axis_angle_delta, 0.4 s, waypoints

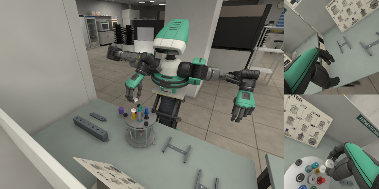R 511 -53 328, 0 -1 -100, 94 -34 1, 24, tips 14 28 124, 24 66 125, 6 67 126, -10 43 56, -22 42 51. L 340 441 264, 0 0 -100, -100 -1 0, 46, tips 15 -16 124, 24 -77 125, 6 -77 125, -10 -40 66, -22 -39 60. Base. Camera 1019 253 703, -76 -40 -51, -46 89 -1

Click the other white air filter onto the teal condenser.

right position: 0.4 3.3 -0.5; rotation: 0.64 -0.74 0.22 0.3; gripper: 0.9; thumb: 0.2 1.6 -0.4; index: -0.1 -0.7 -0.2; middle: 0.0 -0.8 -0.2; ring: 0.0 0.0 0.0; little: 0.1 0.0 0.0
left position: -0.1 0.0 0.0; gripper: 4.6; thumb: 0.0 0.0 0.0; index: 0.0 0.0 0.0; ring: 0.0 0.0 0.0; little: 0.0 0.0 0.0
base: 0.0 0.0 0.0
